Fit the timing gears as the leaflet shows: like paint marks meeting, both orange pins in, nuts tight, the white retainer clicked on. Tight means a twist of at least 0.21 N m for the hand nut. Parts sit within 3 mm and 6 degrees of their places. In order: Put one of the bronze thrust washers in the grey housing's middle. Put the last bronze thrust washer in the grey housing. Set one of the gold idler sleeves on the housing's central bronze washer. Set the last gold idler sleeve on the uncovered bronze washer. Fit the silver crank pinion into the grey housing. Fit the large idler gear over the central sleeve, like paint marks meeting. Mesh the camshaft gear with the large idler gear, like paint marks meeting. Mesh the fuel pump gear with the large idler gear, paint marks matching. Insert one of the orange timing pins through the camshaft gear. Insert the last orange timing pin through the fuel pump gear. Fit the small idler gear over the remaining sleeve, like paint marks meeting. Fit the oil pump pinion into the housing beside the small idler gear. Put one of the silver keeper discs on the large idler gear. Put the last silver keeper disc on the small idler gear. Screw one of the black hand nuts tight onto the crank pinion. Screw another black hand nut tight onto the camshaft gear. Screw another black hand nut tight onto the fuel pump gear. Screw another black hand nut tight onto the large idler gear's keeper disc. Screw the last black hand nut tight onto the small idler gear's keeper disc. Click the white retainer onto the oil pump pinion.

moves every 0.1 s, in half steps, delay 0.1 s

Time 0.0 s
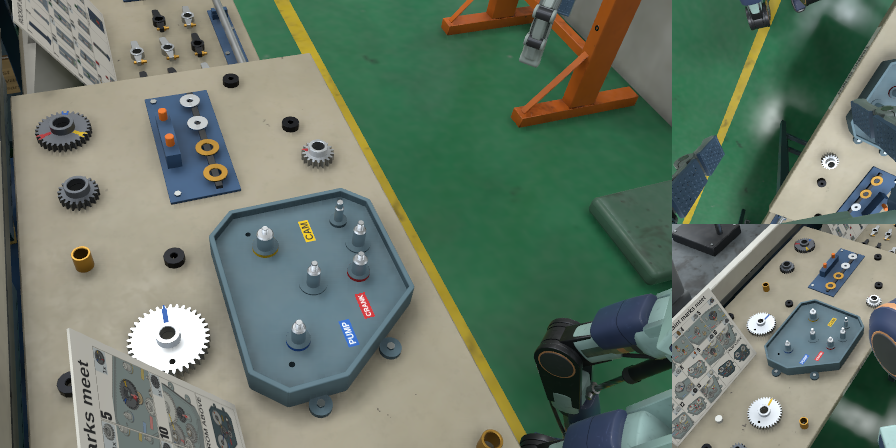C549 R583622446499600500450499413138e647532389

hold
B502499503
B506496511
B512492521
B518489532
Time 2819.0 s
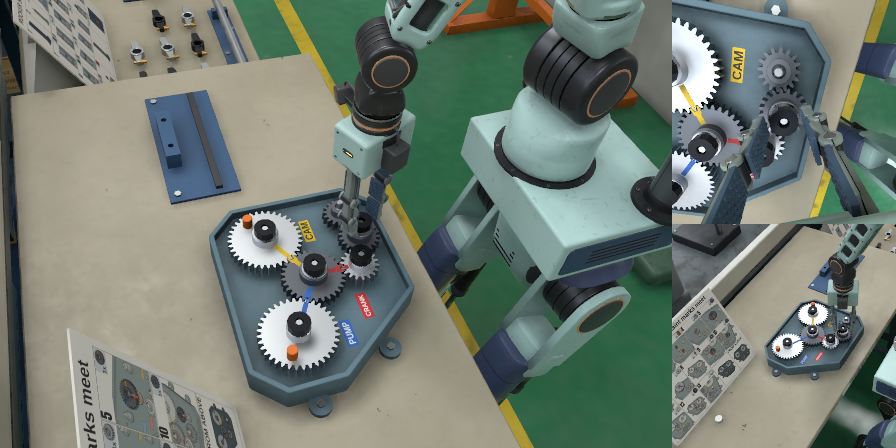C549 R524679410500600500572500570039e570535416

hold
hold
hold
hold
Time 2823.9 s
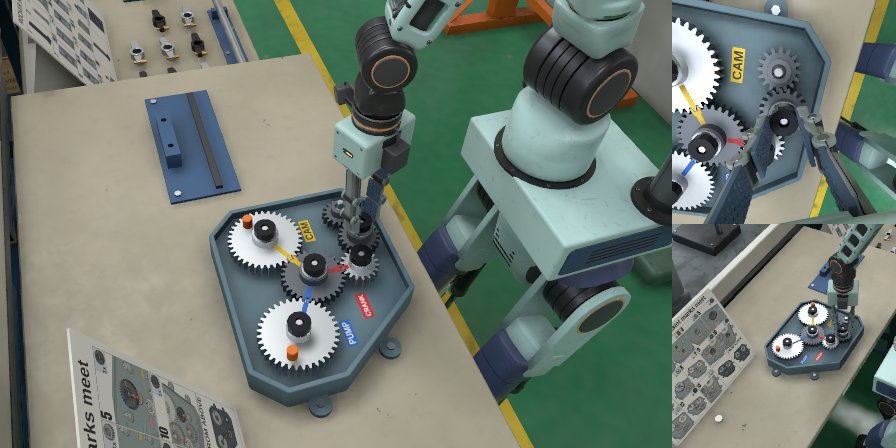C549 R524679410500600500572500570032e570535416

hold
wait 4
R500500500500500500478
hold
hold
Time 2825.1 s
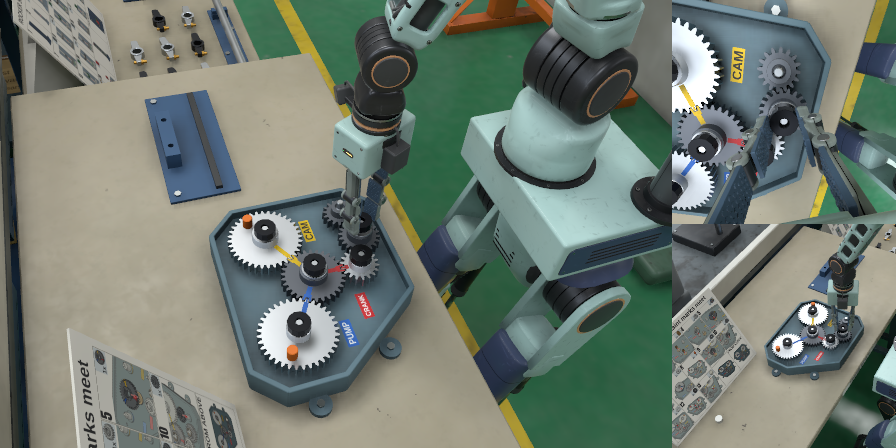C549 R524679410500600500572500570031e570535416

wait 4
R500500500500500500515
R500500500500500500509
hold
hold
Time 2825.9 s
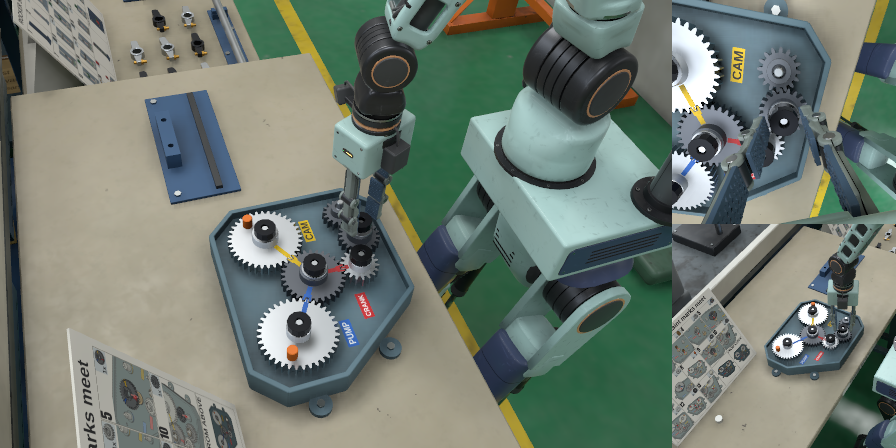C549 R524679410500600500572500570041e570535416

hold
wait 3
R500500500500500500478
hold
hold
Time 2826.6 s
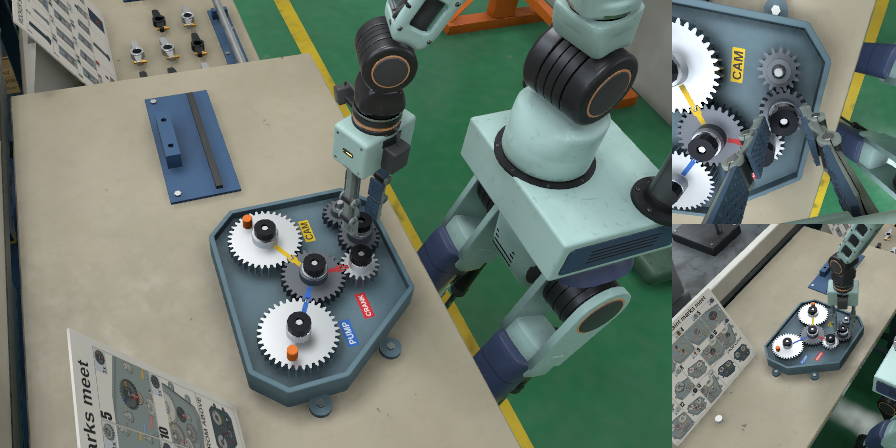C549 R524679410500600500572500570034e570535416

hold
hold
hold
hold
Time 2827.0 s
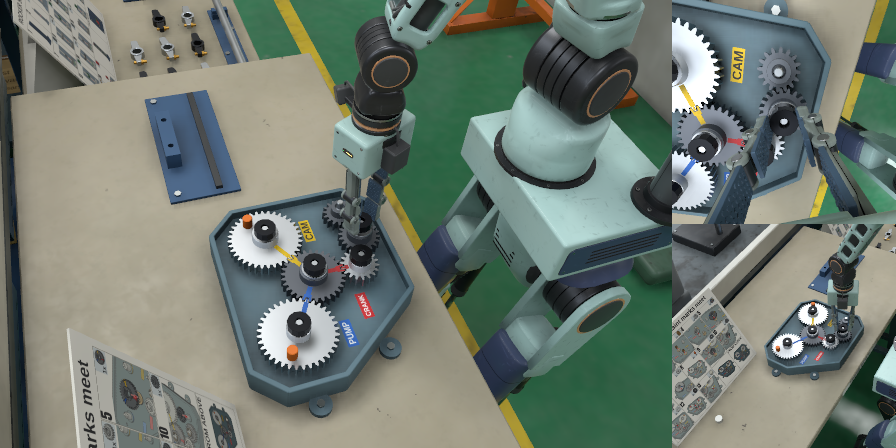C549 R524679410500600500572500570031e570535416

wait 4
R500500500500500500515
R500500500500500500509
hold
hold
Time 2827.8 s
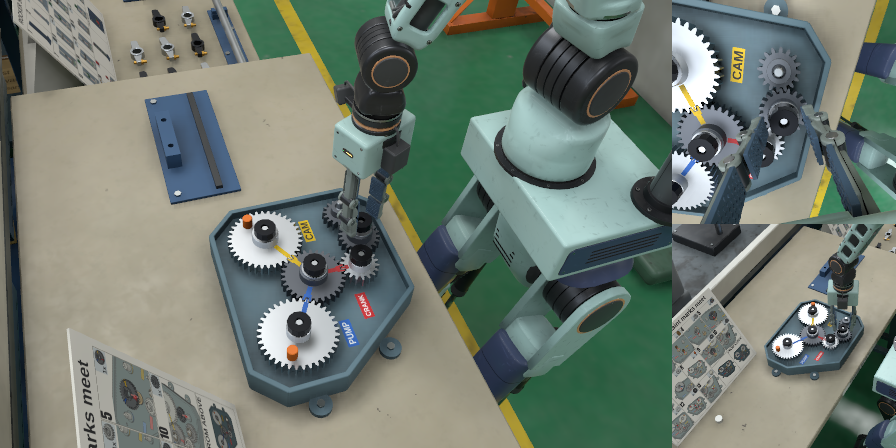C549 R524679410500600500572500570041e570535416

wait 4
R500500500500500500478
hold
hold
hold
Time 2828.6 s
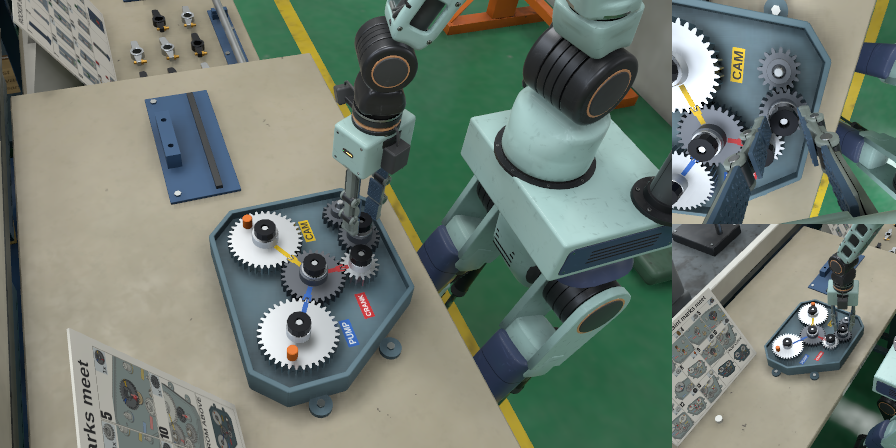C549 R524679410500600500572500570032e570535416

hold
hold
hold
hold
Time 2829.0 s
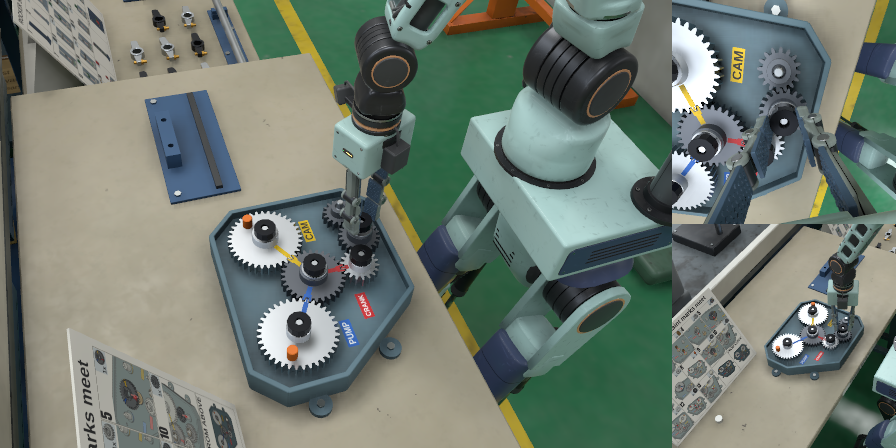C549 R524679410500600500572500570031e570535416

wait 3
R500500500500500500515
R500500500500500500509
hold
hold
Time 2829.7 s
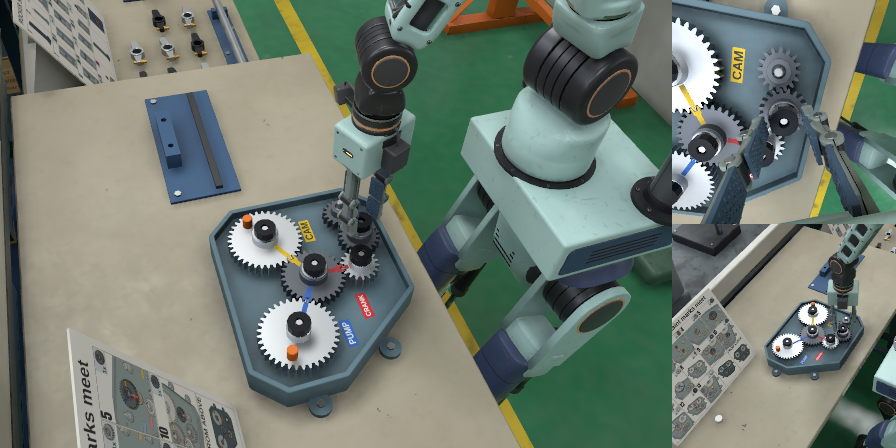C549 R524679410500600500572500570040e570535416

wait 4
R500500500500500500478
hold
hold
hold
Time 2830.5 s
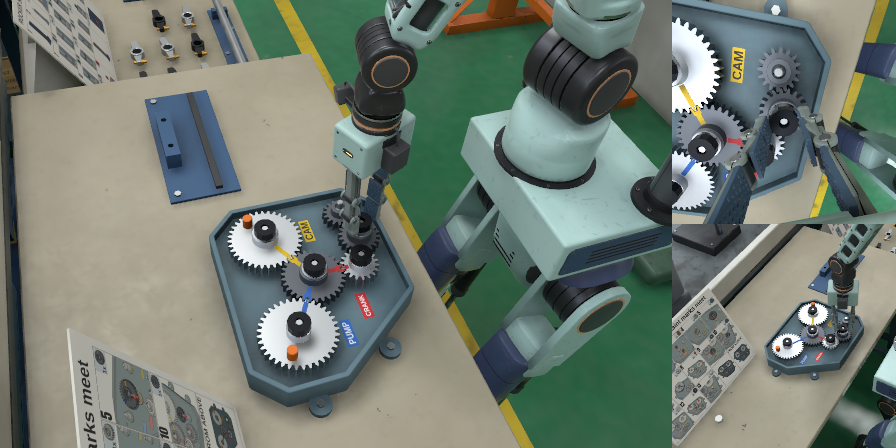C549 R524679410500600500572500570032e570535416

hold
hold
hold
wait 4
R500500500500500500515
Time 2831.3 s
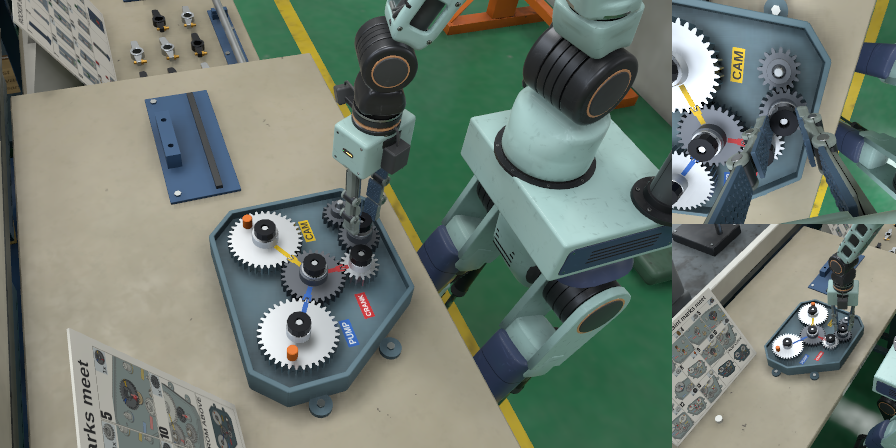C549 R524679410500600500572500570031e570535416

R500500500500500500509
hold
hold
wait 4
R500500500500500500478
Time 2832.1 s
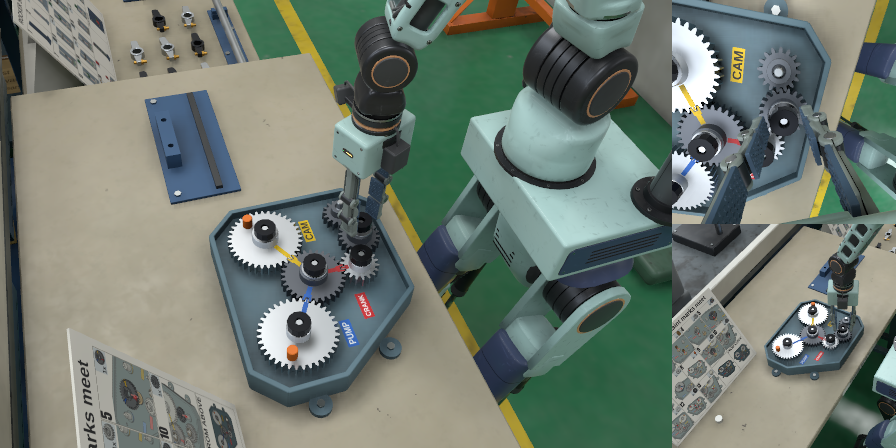C549 R524679410500600500572500570041e570535416

hold
hold
hold
hold
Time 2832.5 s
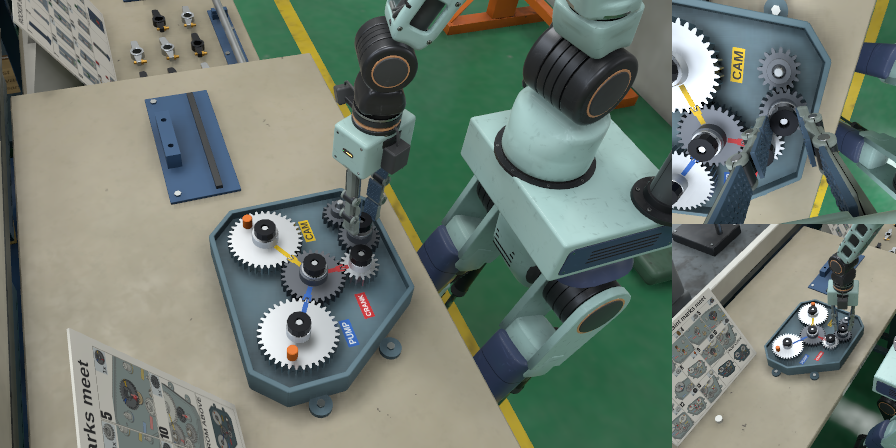C549 R524679410500600500572500570032e570535416

hold
hold
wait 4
R500500500500500500515
R500500500500500500509
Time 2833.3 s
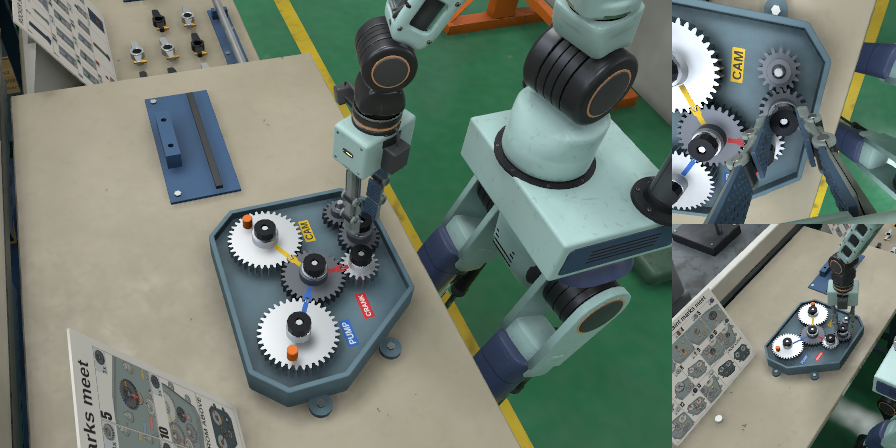C549 R524679410500600500572500570031e570535416

hold
hold
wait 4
R500500500500500500478
hold
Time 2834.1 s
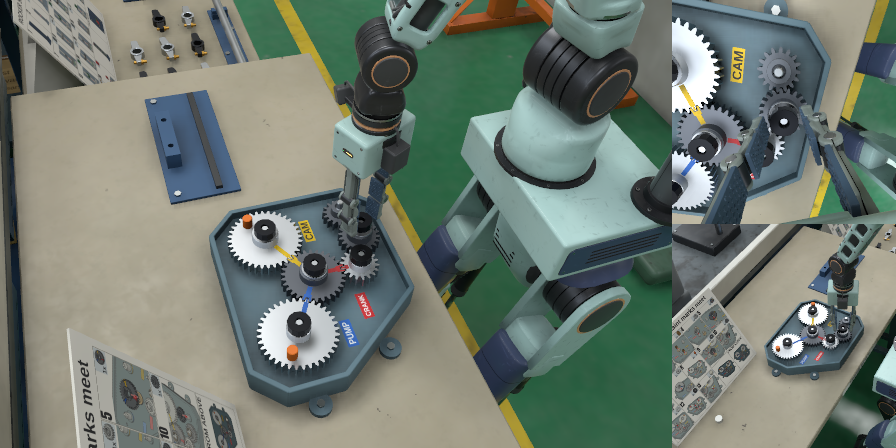C549 R524679410500600500572500570041e570535416

hold
hold
hold
hold
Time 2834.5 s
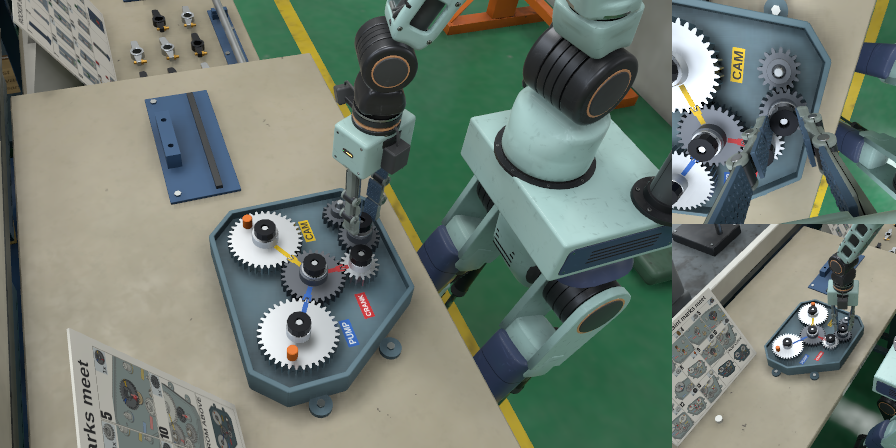C549 R524679410500600500572500570032e570535416

hold
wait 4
R500500500500500500515
R500500500500500500509
hold
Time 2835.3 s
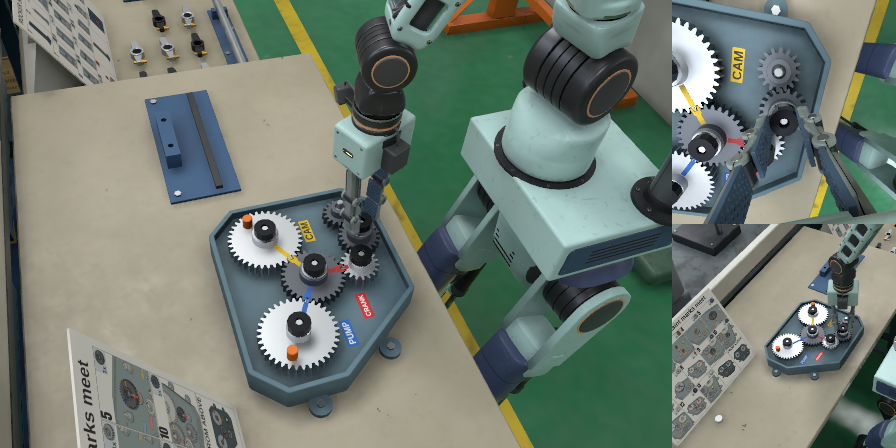C549 R524679410500600500572500570033e570535416

hold
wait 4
R500500500500500500478
hold
hold
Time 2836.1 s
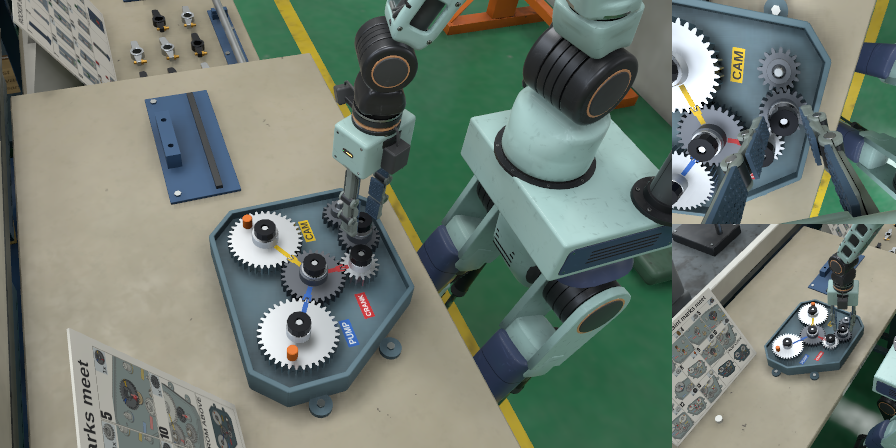C549 R524679410500600500572500570037e570535416

hold
hold
hold
hold
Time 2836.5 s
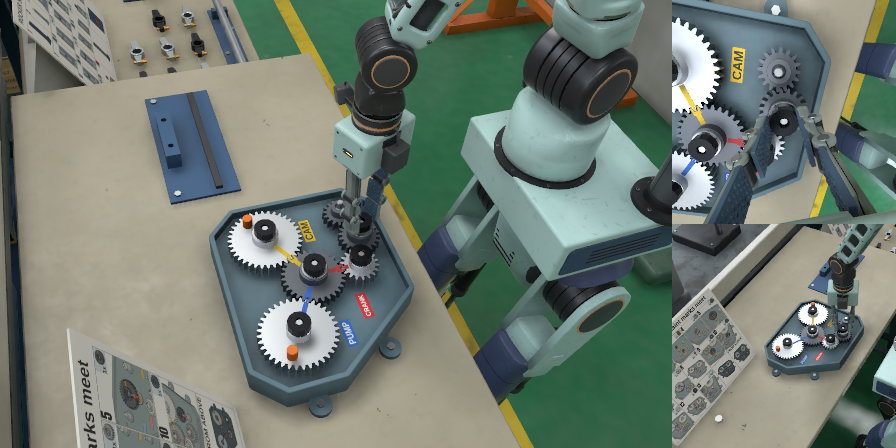C549 R524679410500600500572500570031e570535416

hold
hold
hold
hold
R500500500500500500514
R500500500500500500509
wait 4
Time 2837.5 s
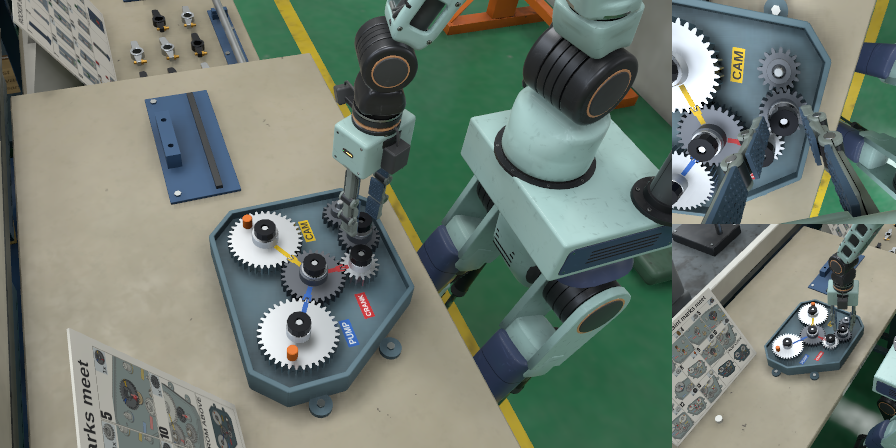C549 R524679410500600500572500570040e570535416

hold
hold
hold
hold
R500500500500500500478
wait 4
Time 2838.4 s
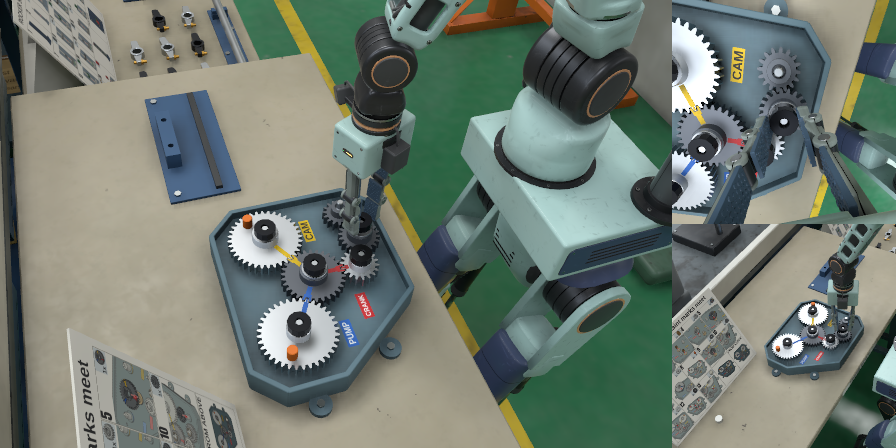C549 R524679410500600500572500570032e570535416

hold
hold
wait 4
R500500500500500500515
R500500500500500500509
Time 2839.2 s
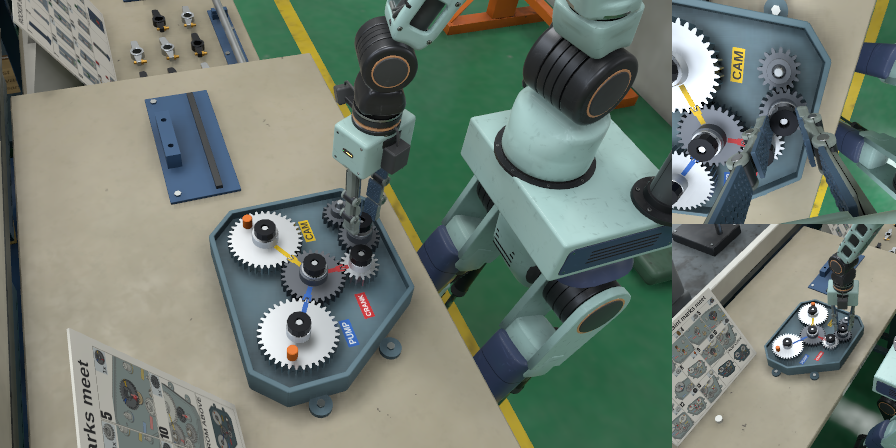C549 R524679410500600500572500570031e570535416

hold
hold
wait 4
R500500500500500500478
hold
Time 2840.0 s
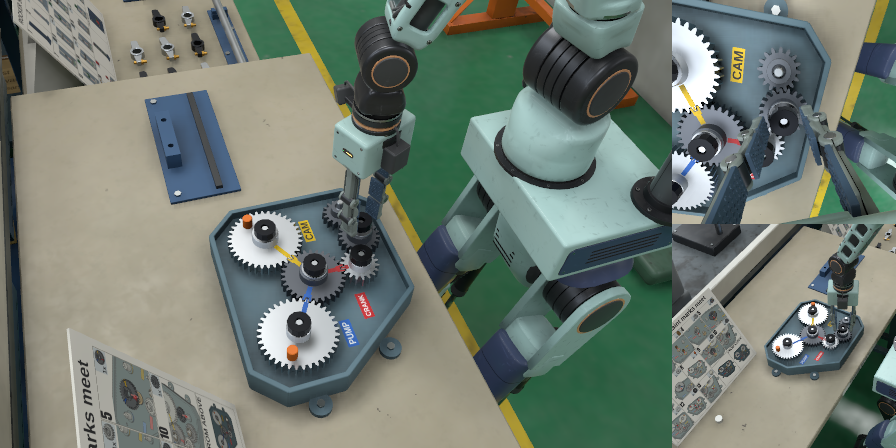C549 R524679410500600500572500570041e570535416

hold
hold
hold
hold
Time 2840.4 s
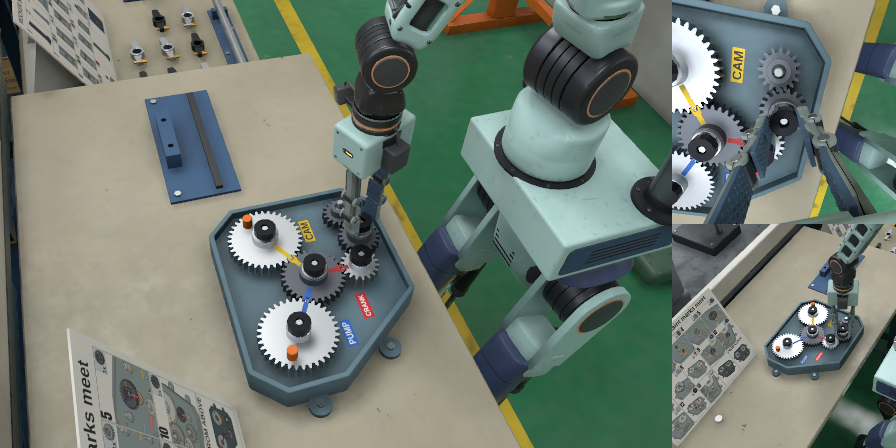C549 R524679410500600500572500570032e570535416

hold
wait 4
R500500500500500500515
R500500500500500500509
hold
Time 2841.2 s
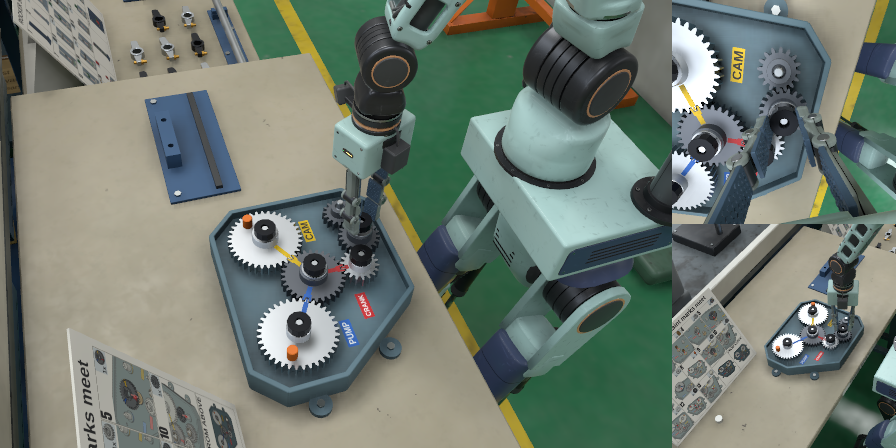C549 R524679410500600500572500570034e570535416

hold
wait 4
R500500500500500500478
hold
hold
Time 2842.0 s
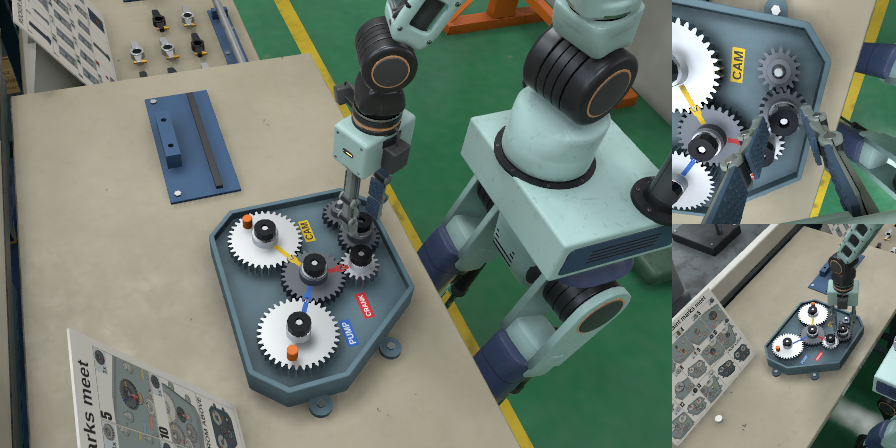C549 R524679410500600500572500570038e570535416

hold
hold
hold
hold
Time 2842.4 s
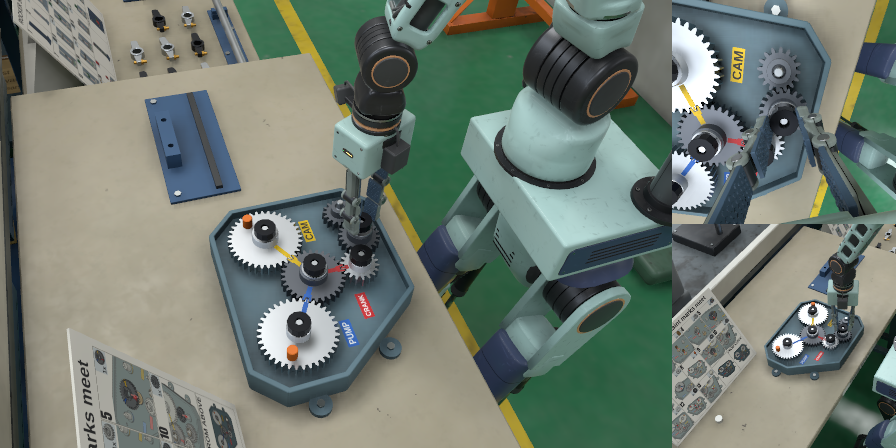C549 R524679410500600500572500570031e570535416

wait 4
R500500500500500500515
R500500500500500500509
hold
hold
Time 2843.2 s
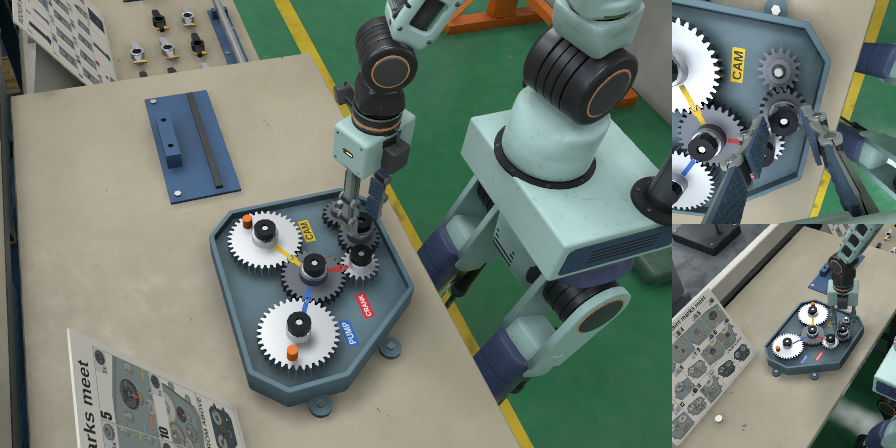C549 R524679410500600500572500570041e570535416

hold
hold
hold
hold
R500500500500500500478
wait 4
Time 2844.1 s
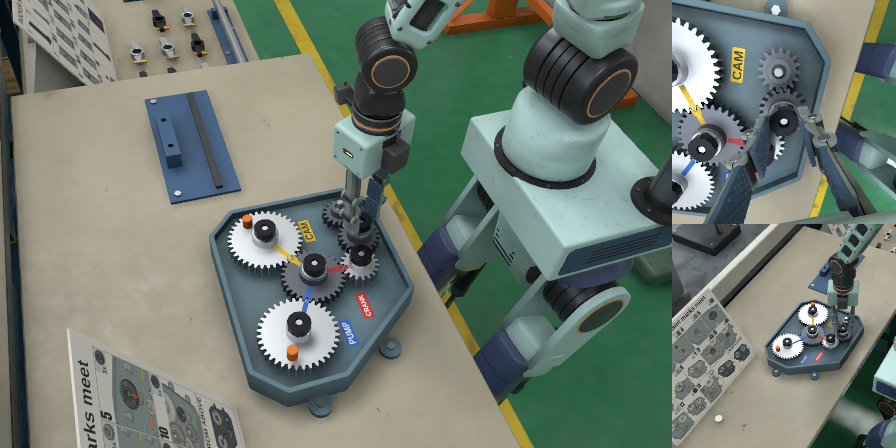C549 R524679410500600500572500570032e570535416

hold
hold
hold
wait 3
R500500500500500500514
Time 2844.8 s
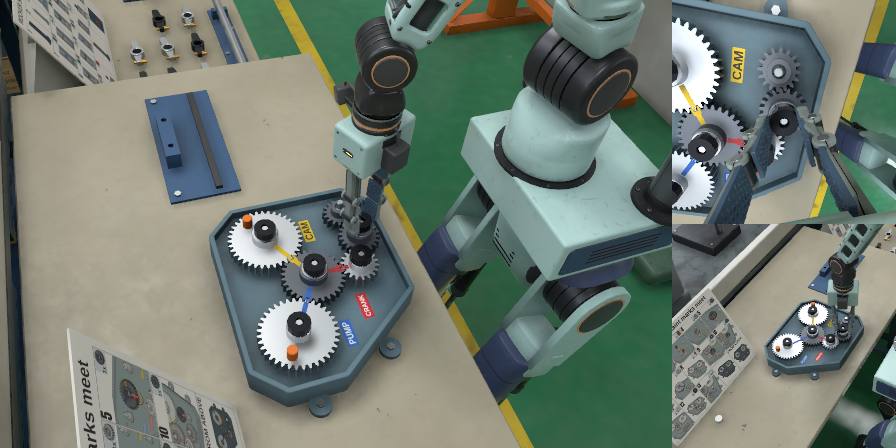C549 R524679410500600500572500570031e570535416

R500500500500500500509
hold
hold
hold
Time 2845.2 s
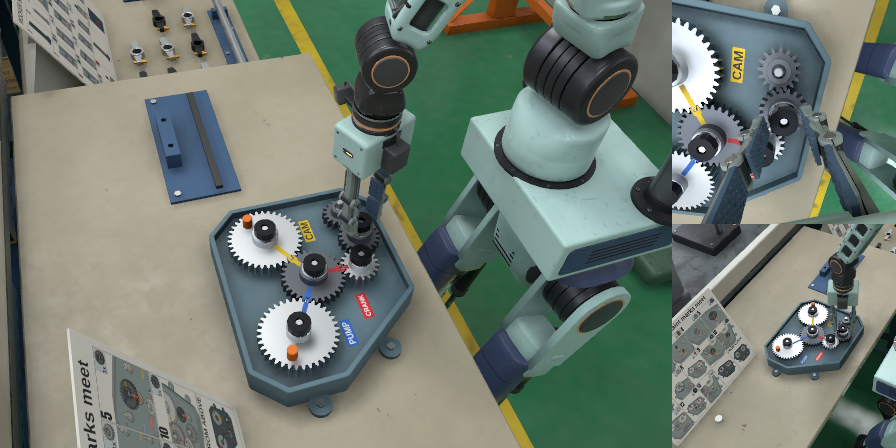C549 R524679410500600500572500570041e570535416

hold
hold
hold
R500500500500500500478
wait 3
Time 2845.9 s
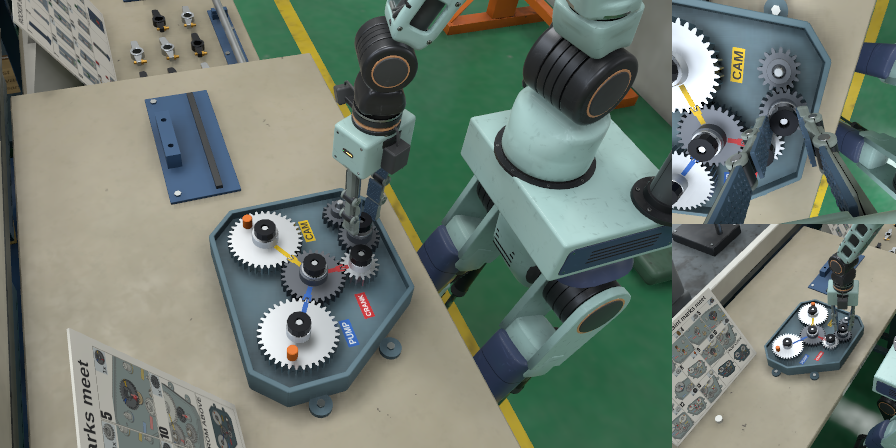C549 R524679410500600500572500570032e570535416

hold
hold
hold
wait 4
R500500500500500500514
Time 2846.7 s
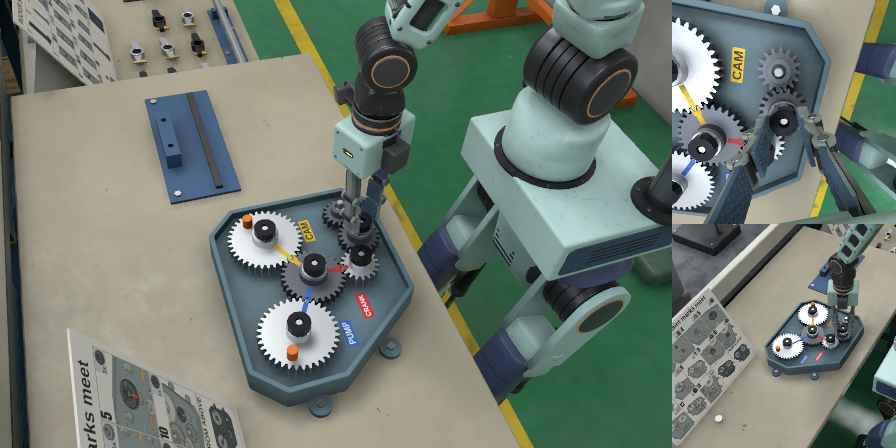C549 R524679410500600500572500570031e570535416

R500500500500500500509
hold
hold
hold
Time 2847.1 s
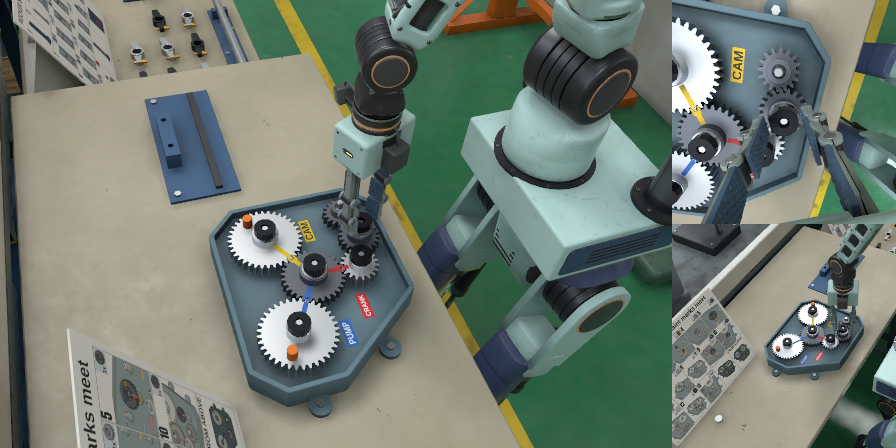C549 R524679410500600500572500570041e570535416

hold
hold
hold
R500500500500500500478
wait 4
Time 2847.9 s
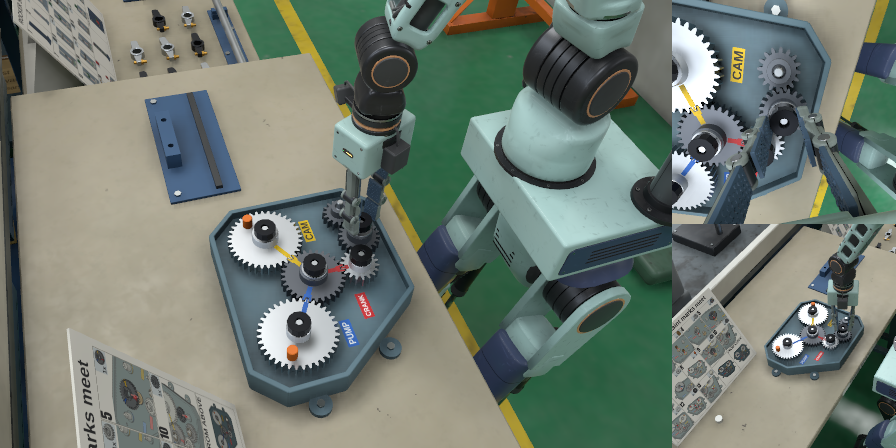C549 R524679410500600500572500570032e570535416

hold
hold
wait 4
R500500500500500500515
R500500500500500500509
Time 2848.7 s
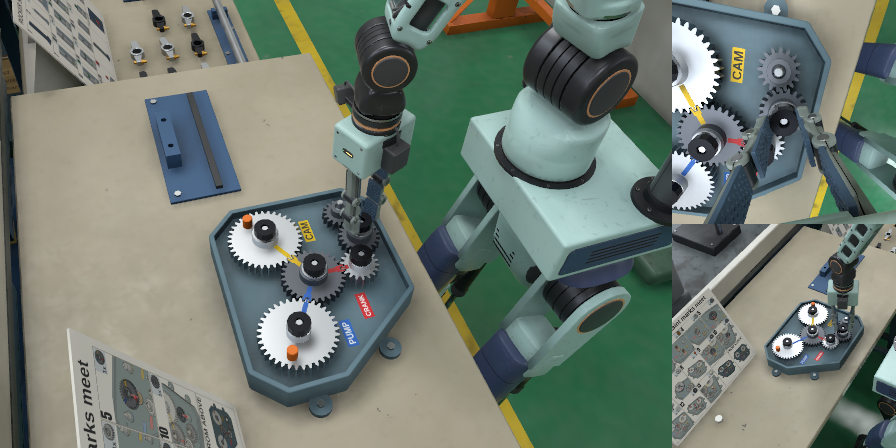C549 R524679410500600500572500570031e570535416

hold
hold
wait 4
R500500500500500500478
hold
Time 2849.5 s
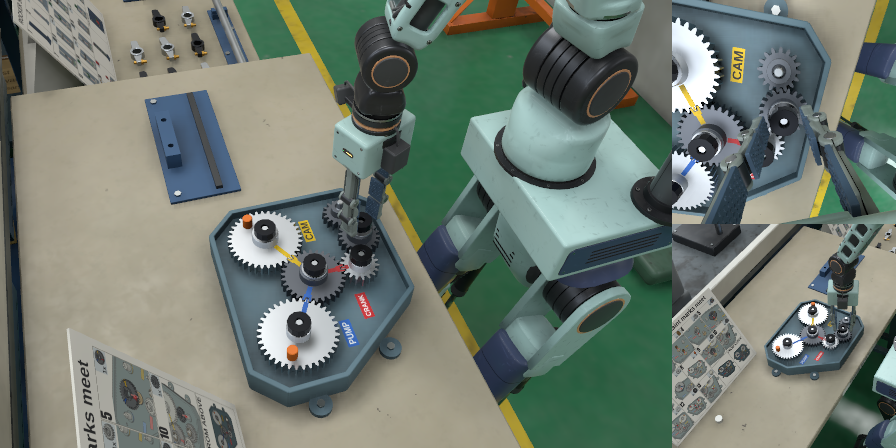C549 R524679410500600500572500570041e570535416

hold
hold
hold
hold
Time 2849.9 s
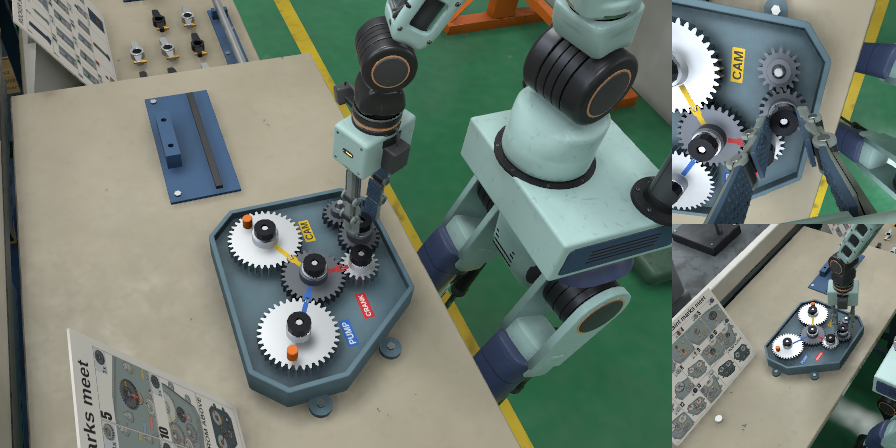C549 R524679410500600500572500570032e570535416

hold
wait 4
R500500500500500500514
R500500500500500500509
hold
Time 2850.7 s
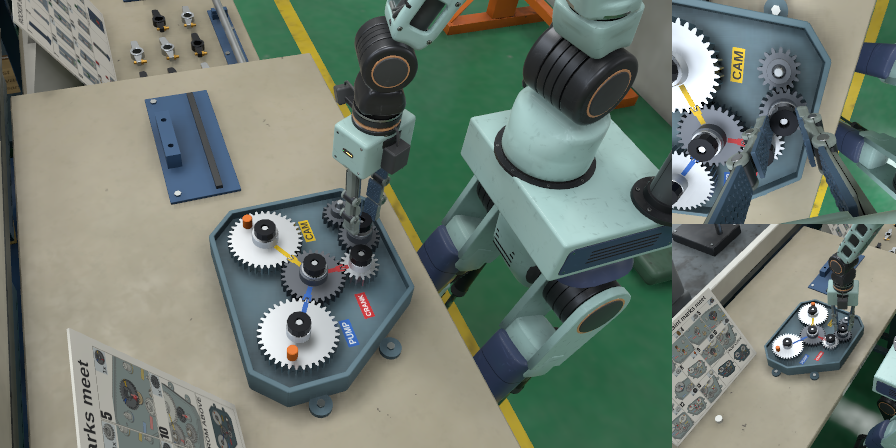C549 R524679410500600500572500570031e570535416

hold
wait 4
R500500500500500500478
hold
hold
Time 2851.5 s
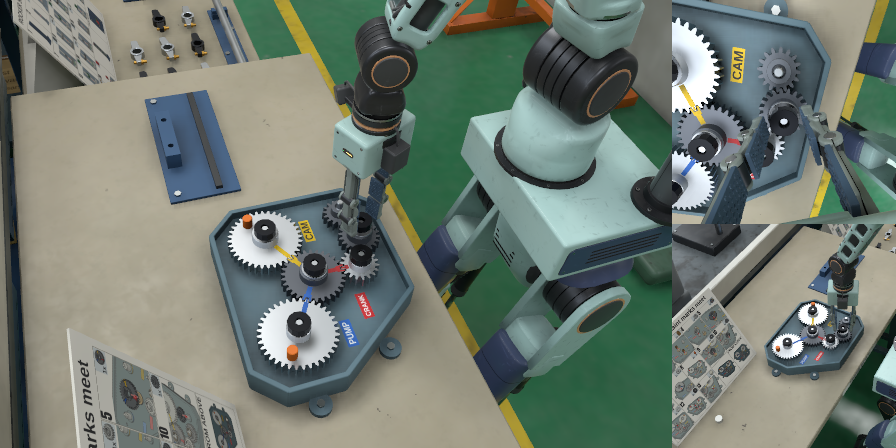C549 R524679410500600500572500570040e570535416

hold
hold
hold
hold
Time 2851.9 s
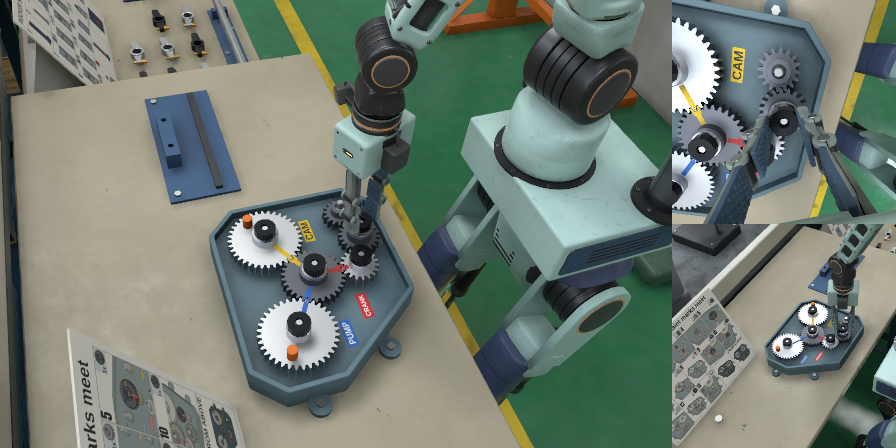C549 R524679410500600500572500570031e570535416

hold
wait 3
R500500500500500500514
R500500500500500500509
hold
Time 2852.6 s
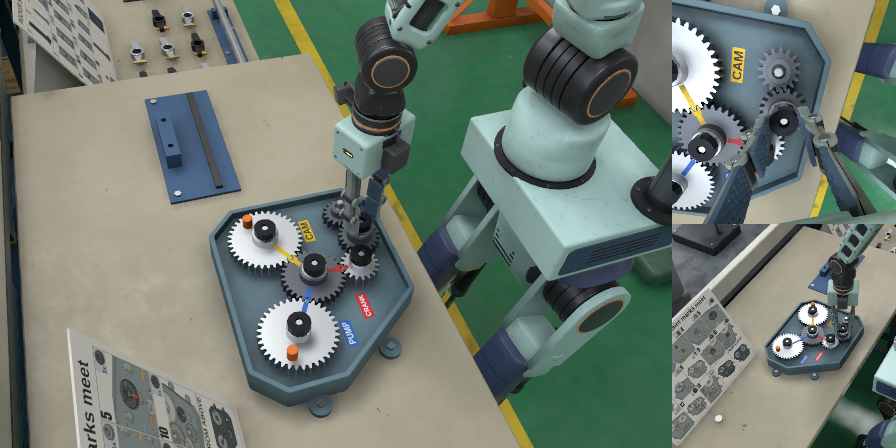C549 R524679410500600500572500570037e570535416

hold
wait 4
R500500500500500500478
hold
hold
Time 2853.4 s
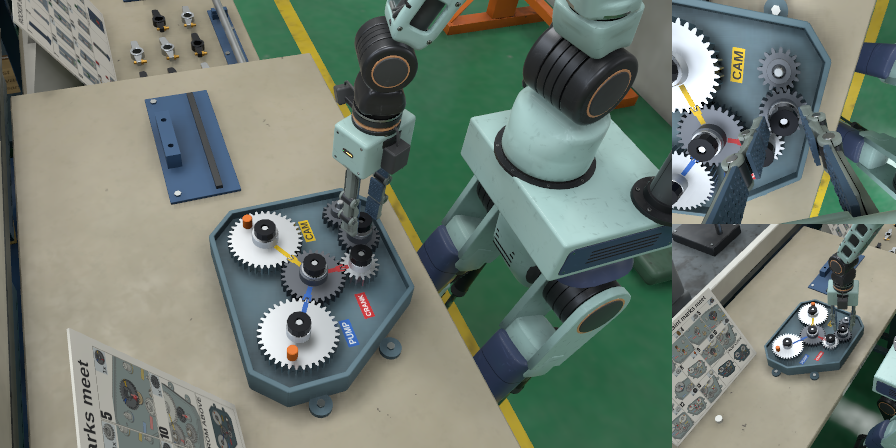C549 R524679410500600500572500570035e570535416

hold
hold
hold
hold
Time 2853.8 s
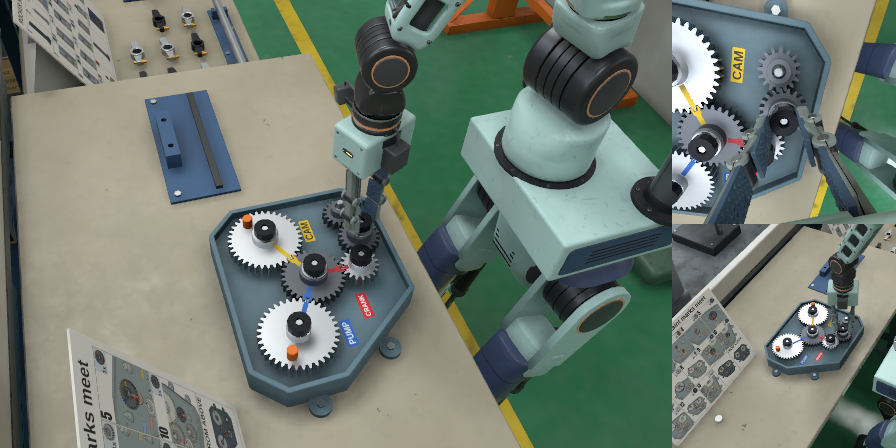C549 R524679410500600500572500570031e570535416

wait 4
R500500500500500500515
R500500500500500500509
hold
hold
hold
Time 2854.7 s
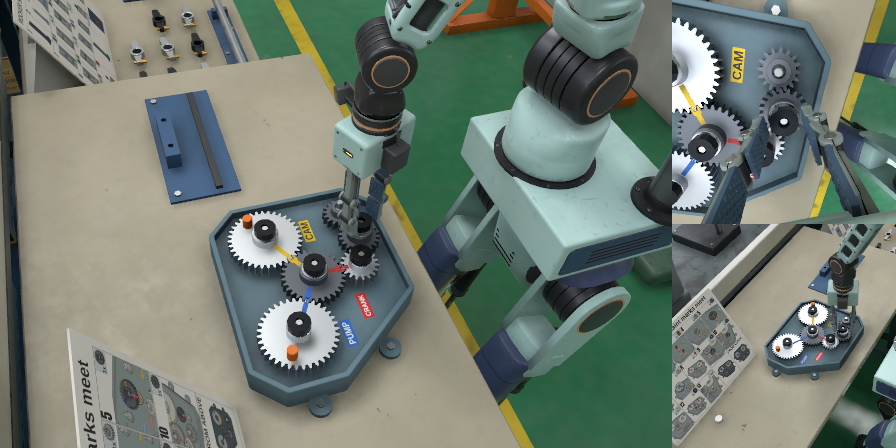C549 R524679410500600500572500570040e570535416

hold
hold
hold
R500500500500500500478
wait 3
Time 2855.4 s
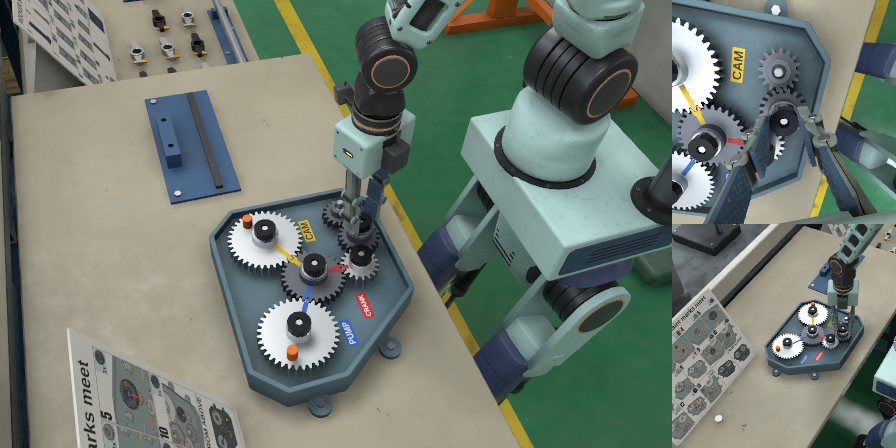C549 R524679410500600500572500570032e570535416

hold
hold
hold
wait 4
R500500500500500500515
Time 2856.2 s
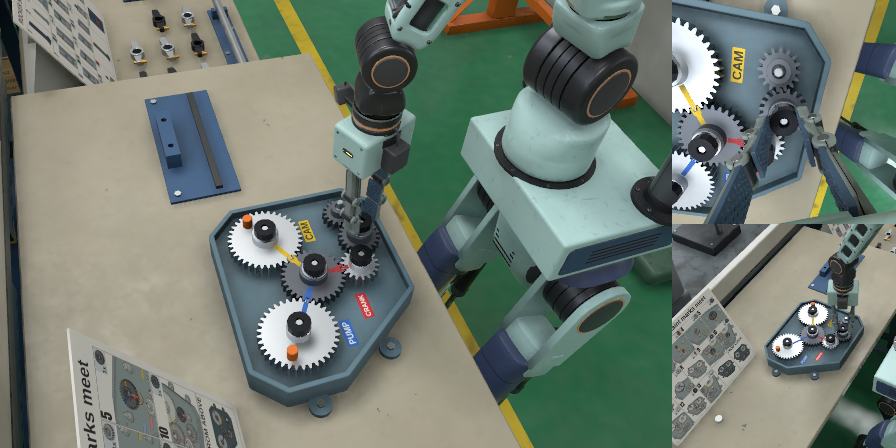C549 R524679410500600500572500570031e570535416

R500500500500500500509
hold
hold
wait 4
R500500500500500500478
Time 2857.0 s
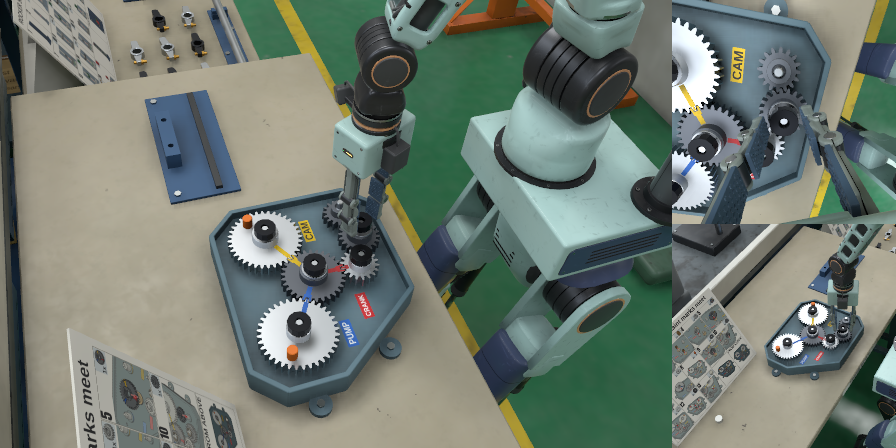C549 R524679410500600500572500570041e570535416

hold
hold
hold
hold
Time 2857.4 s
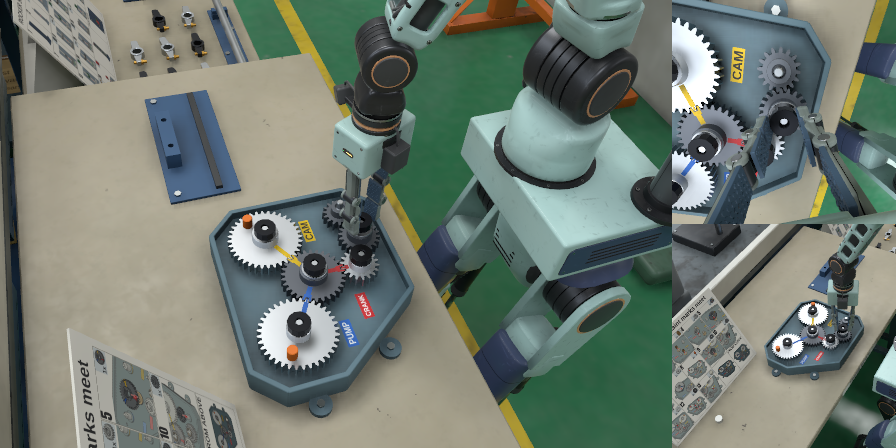C549 R524679410500600500572500570032e570535416

hold
hold
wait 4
R500500500500500500515
R500500500500500500509
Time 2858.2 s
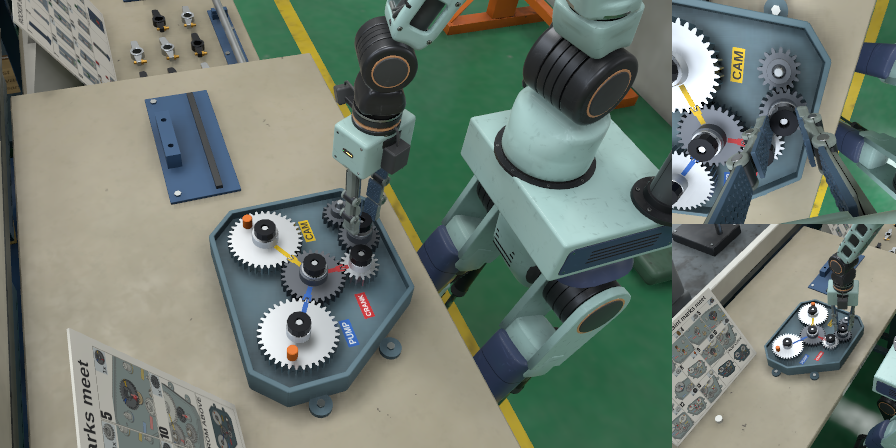C549 R524679410500600500572500570031e570535416

hold
hold
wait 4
R500500500500500500478
hold
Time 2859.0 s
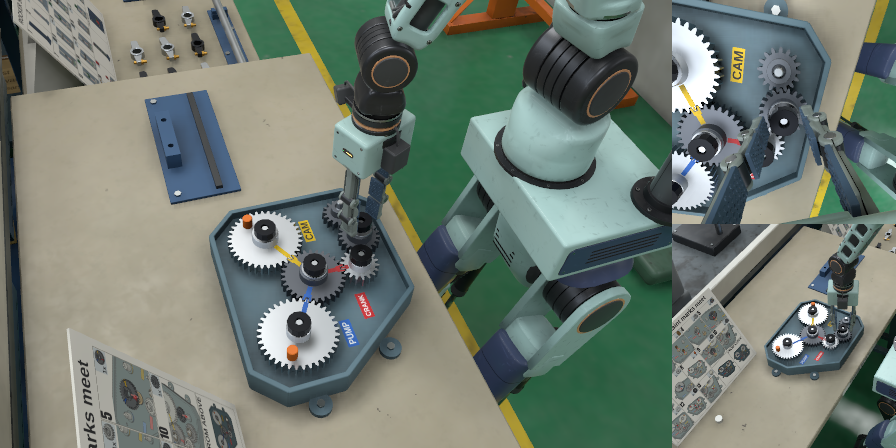C549 R524679410500600500572500570041e570535416

hold
hold
hold
hold
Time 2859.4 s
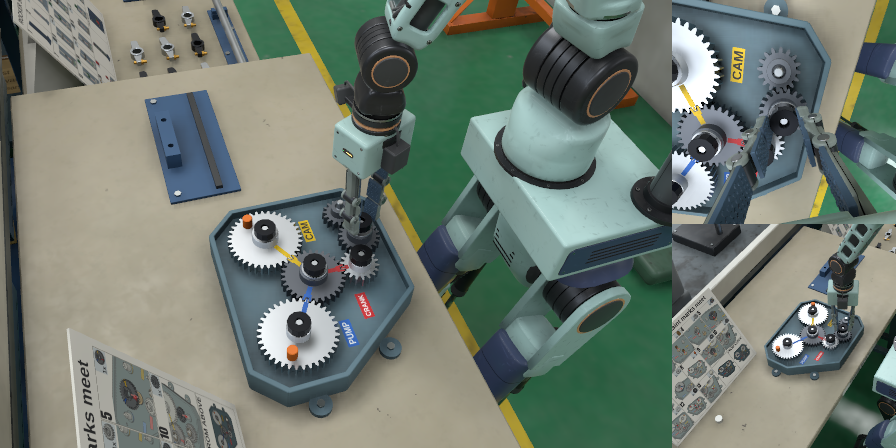C549 R524679410500600500572500570032e570535416

hold
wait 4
R500500500500500500514
R500500500500500500509
hold
